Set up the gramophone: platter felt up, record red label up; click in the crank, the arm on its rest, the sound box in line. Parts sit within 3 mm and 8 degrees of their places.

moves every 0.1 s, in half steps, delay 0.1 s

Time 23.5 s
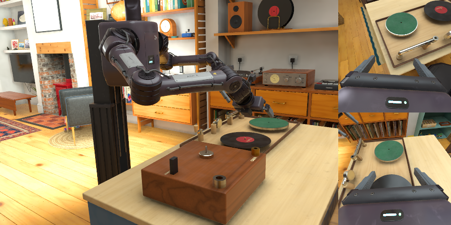C514 R582583548550559563579498439110e476538478 L584588647538570440411511456110e484537713

R501508513494500506500 L521498459508514505500
R504504512495500504500 L520498465506512506500
R504506512495500504500 L518498471506510506500
R501506513495500504500 L516500470507510504500
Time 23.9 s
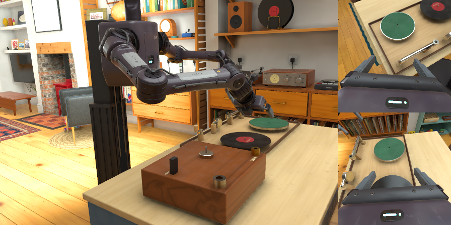C514 R584584551548564561579499439110e480538480 L589588639529575441407509465110e500528713

R503504511495500504500 L516498467507512504500
R503504511495500504500 L517498466507512504500
R505508518491500506500 L527500453507516507500
R510512525489502510500 L535504441511520509500
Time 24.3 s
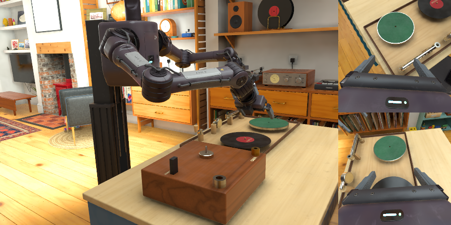C514 R585586554545568558579499439110e484538482 L594588632521579443404506474110e511534705

R515518536486502510500 L538506436512520510500e594504415
R517522544485500512500 L533510443512518507500e581486424
R517522548484500514500 L525512457510514504500e561478441
R517520548483502513500 L517514468506508502500e541480457
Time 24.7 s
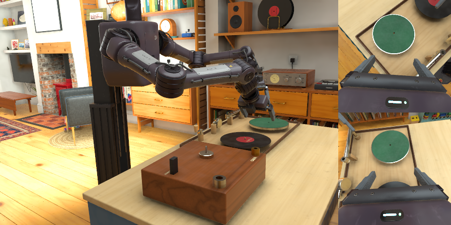C514 R589591563539577550579500439110e494536490 L602591619507585448401501489110e530536689

R513518544485502512500 L513514480504504500500e527486468
R511514535489500510500 L508514484502504501500e522490473
R508510524491500506500 L504510486e516492479
R503506514493500503500 L503506492e511494486
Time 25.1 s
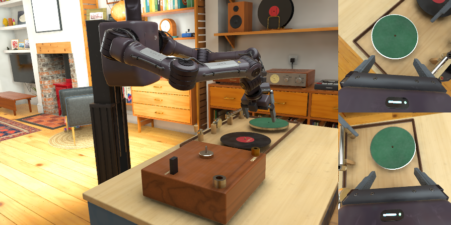C514 R592595572532585541579500438110e505533503 L605595615503586450400500493110e536533682

R500502507496500502500 L500502496501500498500e508494491
hold
hold
hold
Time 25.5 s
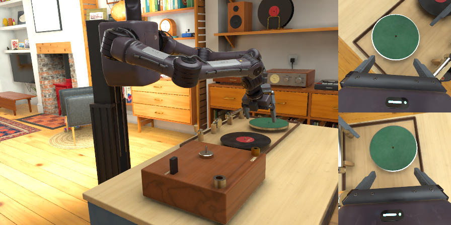C514 R593596574531587539579500438110e508531508 L606596615504587450400500493110e537532681

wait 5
R497496498 L494496498
L492494497
hold
R497498498
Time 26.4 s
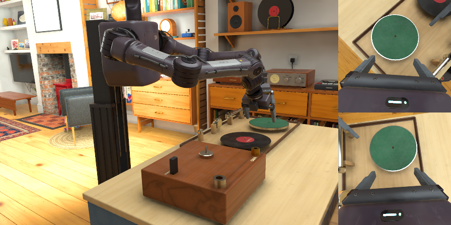C514 R593595574531587539579500438110e508531507 L605595614504587450400500493110e537532682

hold
hold
R497512501 L498512499
R499526502 L500528500e508496491
R500538504 L500540500e508494491
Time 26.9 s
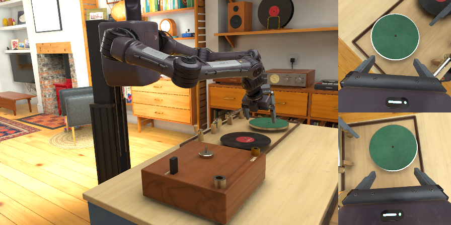C514 R593598574531587539579500438110e508532508 L605598614503587450400500493110e537532681

R500544504 L502542501500500500500e509498486
R498540503 L498538499e508504484
R499528502 L498528496
R501514506 L495514490
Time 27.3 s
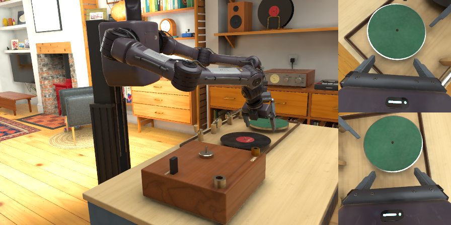C514 R594607575531587539579500438110e508535510 L606606615503587450400500494110e538531680

R504502509 L497504486
R506498509 L497498486
R507498511 L497498486
R503498511 L495498485
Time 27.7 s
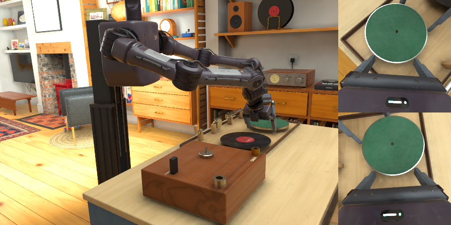C514 R595608577531587539579500438110e509535513 L606608612503587450400500493110e538532679

R501496510 L492498486
R501496510503500499500 L492496486
R501492510 L492492486
R500484512 L492484486
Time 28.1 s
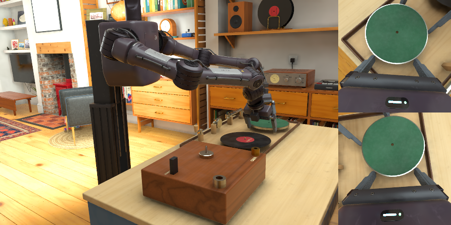C514 R596608577531587538578500438110e509535515 L606608612504587451400500492110e538532678

R500470512 L491472487
R498446511 L490450486
R498426511 L490428486e512466503
R500412512 L491414487e513452506
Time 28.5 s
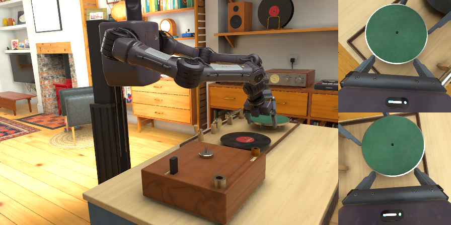C514 R596601577530587538578500437110e510533514 L607601611504587451400500491110e538531680

R500406512 L491410487e513444506
R500404512 L491408487e513446501
R500406512 L491410487e511454497
R498422511 L491424487e510458495
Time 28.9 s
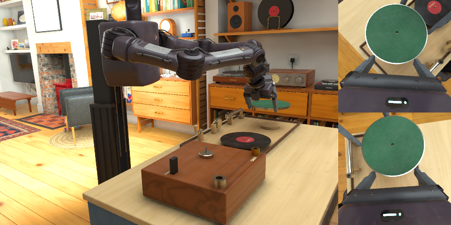C514 R596583577531587538578500437110e511525511 L607582612505587451400500491110e539519683

R498442511 L491446487e509464494
R498466511 L491468487
hold
hold
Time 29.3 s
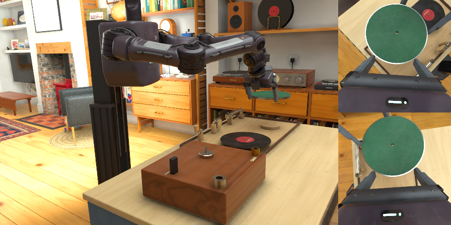C514 R596574577530587538578500437110e513520511 L606573612504587451400500491110e540512684

hold
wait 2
B499498498
B499497496
B499495494
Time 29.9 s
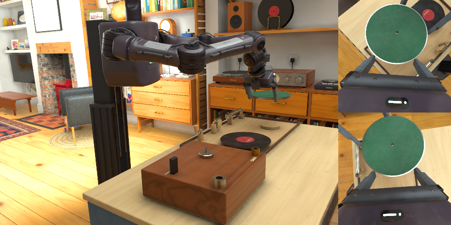C514 R596574577530587538578500437110e512520510 L606573611504587451400500492110e540512684

B498494493
R499492509 B497493491
B497492490
B497491489
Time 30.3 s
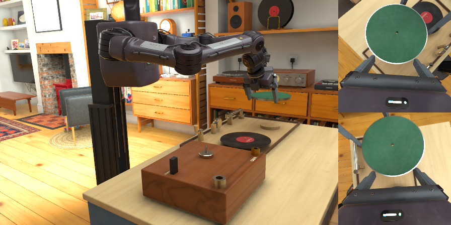C514 R594574571531587537576500435110e509520507 L605573605503587451400500494110e540512680

B497491488
B497491488
B497491488
B497491489
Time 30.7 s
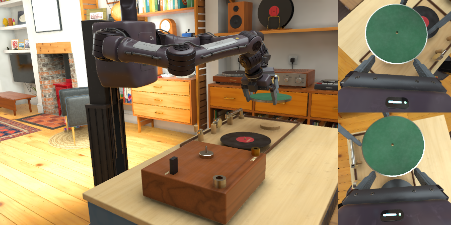C514 R590574562533587536574500433110e503520501 L603573596501587451400500497110e541512673

B497491489
B498492490
B498493491
B498495493
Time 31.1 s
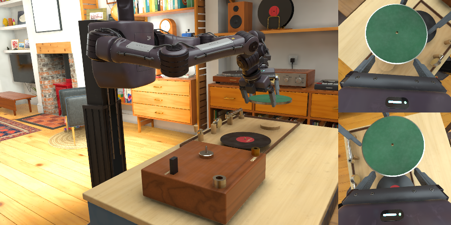C514 R586574554534587535572500430110e497520496 L600573587500587451400500501110e541512666

B498496495
B499497497
hold
B500499498
